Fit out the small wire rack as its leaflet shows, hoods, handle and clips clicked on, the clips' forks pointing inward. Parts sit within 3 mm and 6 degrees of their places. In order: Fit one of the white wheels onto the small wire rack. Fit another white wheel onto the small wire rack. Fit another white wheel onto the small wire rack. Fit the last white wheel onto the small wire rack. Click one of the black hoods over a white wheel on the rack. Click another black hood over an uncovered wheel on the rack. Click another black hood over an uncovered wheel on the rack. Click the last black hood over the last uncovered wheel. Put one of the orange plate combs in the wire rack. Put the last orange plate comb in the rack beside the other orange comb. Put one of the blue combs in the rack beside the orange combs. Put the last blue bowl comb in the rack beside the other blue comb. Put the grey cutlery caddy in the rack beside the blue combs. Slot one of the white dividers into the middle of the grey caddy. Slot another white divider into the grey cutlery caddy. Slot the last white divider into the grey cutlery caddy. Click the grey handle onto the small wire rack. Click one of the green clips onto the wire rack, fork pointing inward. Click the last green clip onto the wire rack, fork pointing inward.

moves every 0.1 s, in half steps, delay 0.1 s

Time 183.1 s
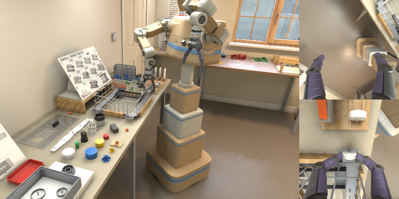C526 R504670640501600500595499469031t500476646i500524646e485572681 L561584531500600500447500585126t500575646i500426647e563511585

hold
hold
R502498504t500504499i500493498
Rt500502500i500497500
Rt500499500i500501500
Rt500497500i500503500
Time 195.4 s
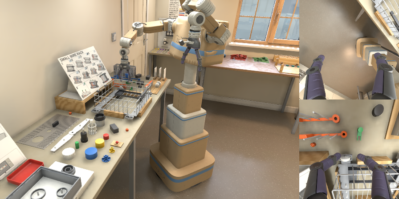C526 R457660669498600498592501462042t500470646i500529646e481563710 L560584534501600500454500589126t500575646i500426647e566511587

B449532436
B450532436
B454529441
B463523453
B474515468
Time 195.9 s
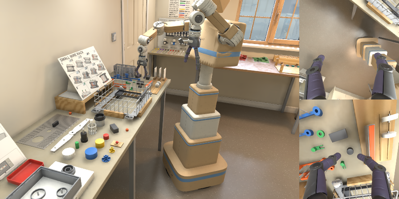C526 R490659694497600498582501443042t500470646i500529646e522563729 L561584540501600500474500597126t500575646i500426647e577511590

B488507485
hold
hold
hold
hold
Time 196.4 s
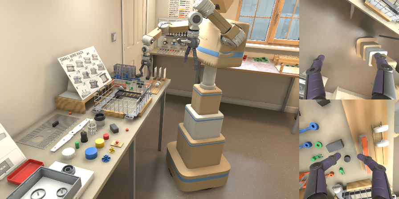C526 R496660698498600498580501440042t500470646i500529646e534564732 L560585541501600500478500598126t500575646i500426647e580511591

hold
hold
hold
hold
hold
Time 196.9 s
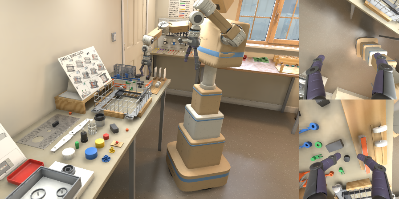C526 R496659698498600498580501440042t500470646i500529646e533563732 L561584541501600500478500597126t500575646i500426647e580511591

hold
R510496501501498501500
R524496500503494503500
R547498499506488505500
R572498497508480509500
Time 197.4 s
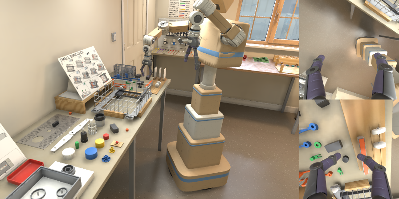C526 R499659698496600500581503442042t500470646i500529646e533563733 L561584541501600500478500597126t500575646i500426647e580511591

R593498495511472512500
R607500494511468515500
R603504493509470514500
R586510494506474511500
R563516495506480508500
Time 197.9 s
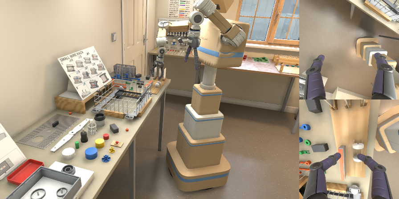C526 R522660696483598505592518464042t500470646i500529646e533563738 L561584541501600500478500597126t500575646i500426647e580511591

R535516499
R514512499501496501500
R506506503
hold
hold
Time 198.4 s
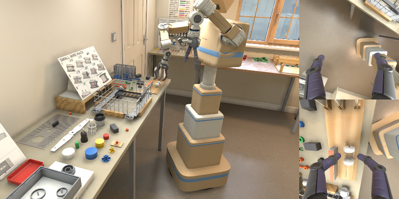C526 R528663696480598506593521471042t500470646i500529646e534566735 L561584541501600500478500597126t500575646i500426647e580511591

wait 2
R501500501
R502506504499502499500
R502514504
R499524504
R497528503
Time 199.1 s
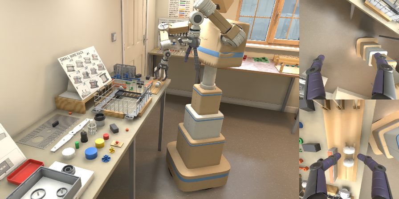C526 R528665696480598506593520470042t500470646i500529646e534567736 L561584541501600500478500597126t500575646i500426647e580511591

R496530502500500500500
R496526502
R497518503
R500508503
R503502503
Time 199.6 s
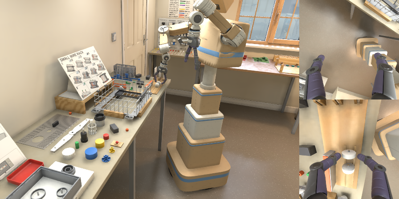C526 R527672697481598506593520470042t500470646i500529646e535572735 L561584541501600500478500597126t500575646i500426647e580511591

hold
R501498501
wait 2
Rt500505500i500496500
Ri500495500
Rt500505500
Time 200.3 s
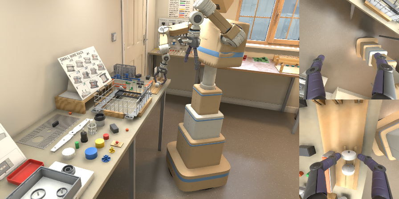C526 R527673697481598506593520470041t500471646i500529646e535573736 L561584541501600500478500597126t500575646i500426647e580511591

Rt500500499i500495500
Rt500503499i500497499
Rt500507498i500491497
Rt500512497i500485495
Rt500512497i500484495
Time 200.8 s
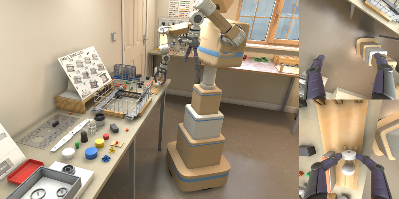C526 R527673697481598506593520470034t500474646i500525646e535573736 L561584541501600500478500597126t500575646i500426647e580511591

hold
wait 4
R501486501
R500470503500498500500
R495452509500488500500
R488442516500476497500
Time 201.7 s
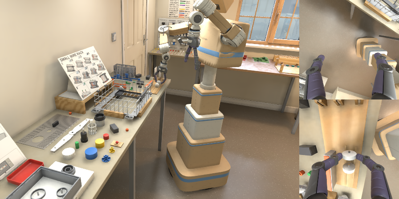C526 R526671697481598506593520471032t500476646i500524646e535571736 L561584541501600500478500597126t500575646i500426647e580511591

R484444521498468496500
R481450524498464496500
R480458525500462497500
R480464525501462496500
R481466524501462496500
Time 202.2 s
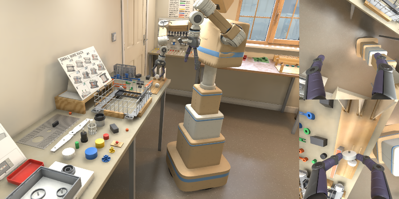C526 R522658702482598500598518498032t500476646i500524646e535561747 L561584541501600500478500597126t500575646i500426647e580511591

R480466522500462497500
R480466522500462497500
R479468524501462496500
R479468524503462497500
R481468524501462499500
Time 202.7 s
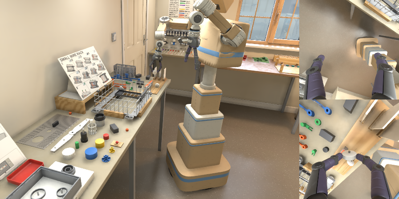C526 R516650708486599495594514531032t500476646i500524646e537554756 L561584541501600500478500597126t500575646i500426647e580511591

R483468522500464497500
R481466521501464496500
R480466522503462497500
R480468522501464499500
R484474518501470499500
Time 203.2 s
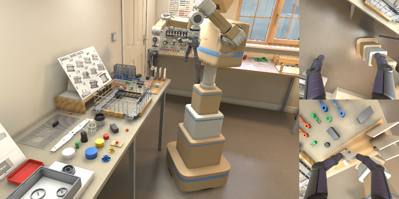C526 R511642714491599493578511561032t500476646i500524646e540548762 L561584541501600500478500597126t500575646i500426647e580511591

R491480513503478500500
R496488507503488500500
hold
hold
hold
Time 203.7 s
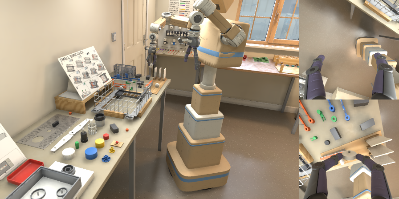C526 R508638717494600493567510574032t500476646i500524646e540546762 L561584541501600500478500597126t500575646i500426647e580511591

B501500501
B504500505
B508500512
B512501519
B517501525
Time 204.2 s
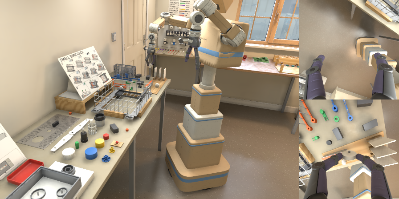C526 R505638714494600493565510575032t500476646i500524646e537546760 L562584539501600500475500597126t500575646i500426647e580511590

B522502531
B526502538
B529502543
B533503549
B537503553
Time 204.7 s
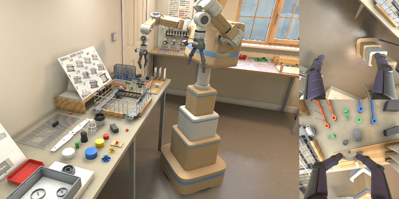C526 R487638693495600492555510583032t500476646i500524646e515546745 L566584528501600500463500593126t500575646i500426647e578511581

B539503556
B541504560
B543505563
B544504563
B544504564
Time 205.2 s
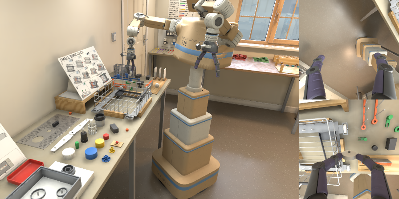C526 R465638655497600491536510593032t500476646i500524646e482546713 L577584510501600500444500583126t500575646i500426647e577511565

B544505564
B544505564
B544504564
B542504561
B539504558
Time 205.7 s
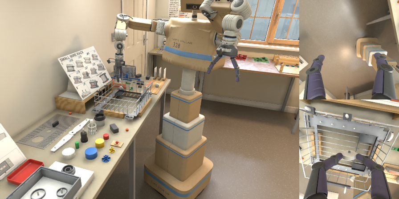C526 R450638609499600491514510599032t500476646i500524646e453546669 L593584494500600500427500568126t500575646i500426647e580511548

B538504556
R504496501 B535503550
B532503547
B528502541
B524501534
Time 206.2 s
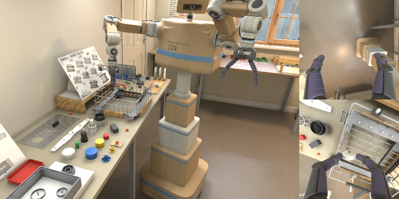C526 R446638570501600491495510599032t500476646i500524646e438546629 L608584484500600500415500553126t500575646i500426647e586511534

B520501528
B516501523
B510501516
B506501509
hold
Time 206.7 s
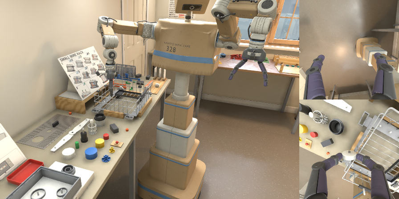C526 R447638553501600491487510599032t500476646i500524646e433546608 L616584480500600501411500546126t500575646i500426647e589511528

hold
hold
R499500499500496500500
R493504493500490500500
R482510490501482501500
